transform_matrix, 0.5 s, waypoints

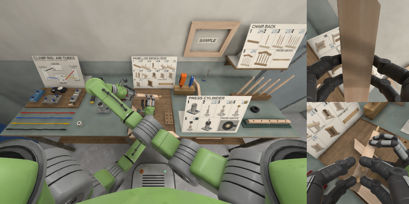R 557 144 258, 49 -48 -73, -76 -64 -10, 4, tips 19 -10 147, 18 10 146, -18 10 146, -18 -10 147. L 592 50 165, 98 12 15, -6 -53 84, 37, tips 18 25 146, 18 -27 146, -18 -28 146, -18 25 145. Base. Head 0 54. Camera 106 2 780, 59 0 -81, 0 -100 0
right matrix: 0.421 -0.760 0.495 0.557 -0.600 -0.643 -0.477 0.144 0.680 -0.096 -0.727 0.258; gripper: 0.004; thumb: 0.019 -0.010 0.147; index: 0.018 0.010 0.146; middle: -0.018 0.010 0.146; ring: -0.018 -0.010 0.147
left matrix: -0.185 -0.061 0.981 0.592 0.838 -0.531 0.125 0.050 0.514 0.845 0.149 0.165; gripper: 0.037; thumb: 0.018 0.025 0.146; index: 0.018 -0.027 0.146; middle: -0.018 -0.028 0.146; ring: -0.018 0.025 0.145
base: 0.000 0.000 0.000
head: 0.001 0.944

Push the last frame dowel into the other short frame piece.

right matrix: 0.421 -0.760 0.495 0.554 -0.599 -0.643 -0.478 0.146 0.681 -0.095 -0.726 0.267; gripper: 0.047; thumb: 0.019 -0.032 0.147; index: 0.018 0.032 0.146; middle: -0.018 0.033 0.146; ring: -0.018 -0.033 0.146
left matrix: -0.186 -0.061 0.981 0.592 0.837 -0.533 0.125 0.050 0.515 0.844 0.150 0.166; gripper: 0.022; thumb: 0.018 -0.009 0.131; index: 0.018 0.022 0.116; middle: -0.019 0.023 0.118; ring: -0.018 -0.022 0.115
head: 0.002 0.943
